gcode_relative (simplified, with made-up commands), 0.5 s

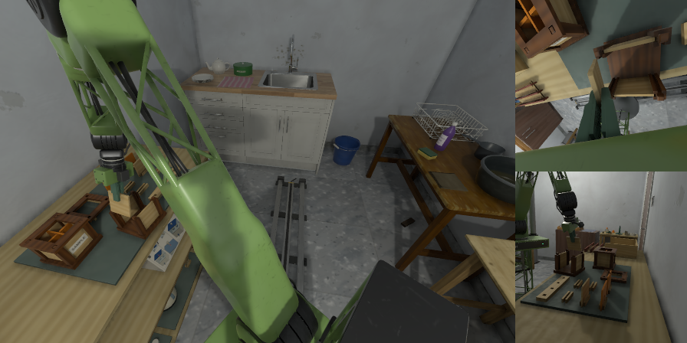R 721 76 184, -13 31 -94, 37 -87 -34, 5. Base. Camera -3 132 767, 51 -57 -64, -74 -67 0

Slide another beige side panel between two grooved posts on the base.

G91 G1 X2.0 Y-5.2 Z-11.7 A0.0 B0.0 C0.0 S0.0
